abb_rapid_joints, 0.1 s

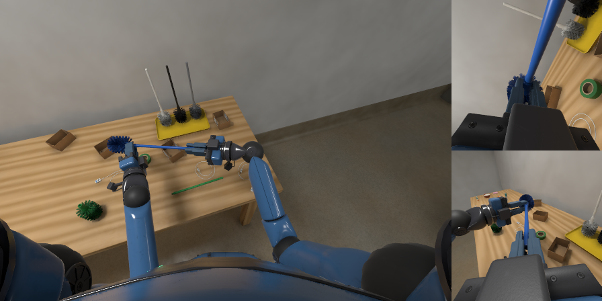R joints -19 7 109 68 -68 -61, 481 128 1111, 17 97 -15, 98 -16 8, 9. L joints 15 -18 126 -20 -24 -64, 512 363 1076, 92 39 -8, -3 -14 -99, 14. Torso joints 726. Base. Head 0 55. Camera 102 0 1641, 57 0 -82, 0 -100 0
T_ROB_R: MoveAbsJ [-19.2,7.4,109.2,68.0,-68.4,-61.5], vmax, fine, tool0;
T_ROB_R: g_MoveTo 9.0;
T_ROB_L: MoveAbsJ [14.9,-18.3,125.9,-20.1,-23.5,-64.0], vmax, fine, tool0;
T_ROB_L: g_MoveTo 14.5;
Set_torso [726.3];
Set_base [0.0,0.0,0.0];
Set_head [-0.1,55.0];

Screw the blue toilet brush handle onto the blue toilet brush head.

T_ROB_R: MoveAbsJ [-19.1,7.4,108.9,68.7,-68.3,-32.7], vmax, fine, tool0;
T_ROB_R: g_MoveTo 0.0;
T_ROB_L: MoveAbsJ [15.0,-18.4,125.7,-20.2,-23.1,-64.2], vmax, fine, tool0;
T_ROB_L: g_MoveTo 0.0;
Set_base [0.1,-0.1,0.0];
Set_head [-0.2,55.0];
